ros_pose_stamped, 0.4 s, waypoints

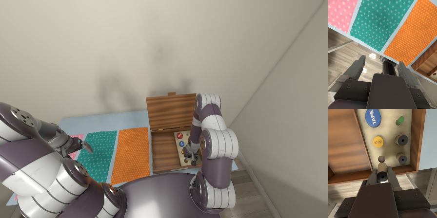R 288 -225 122, -1 0 -100, 0 -100 0, 29. L 307 406 333, 1 0 -100, 34 -94 0, 94. Base. Camera 21 -10 929, 68 -9 -72, -14 -99 0
right_pose: {position: {x: 0.2878, y: -0.2251, z: 0.1217}, orientation: {x: -1.000, y: -0.002, z: 0.006, w: 0.001}}
right_gripper: {position: 0.0291}
left_pose: {position: {x: 0.3072, y: 0.4062, z: 0.3332}, orientation: {x: -0.985, y: -0.172, z: -0.003, w: 0.001}}
left_gripper: {position: 0.0940}
base: {forward: 0.0000, left: 0.0000, turn_left: 0.000}

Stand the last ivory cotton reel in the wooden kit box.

right_pose: {position: {x: 0.2874, y: -0.2242, z: 0.0826}, orientation: {x: -1.000, y: -0.002, z: 0.006, w: 0.000}}
right_gripper: {position: 0.0246}
left_pose: {position: {x: 0.3076, y: 0.4061, z: 0.3331}, orientation: {x: -0.985, y: -0.172, z: -0.003, w: 0.001}}
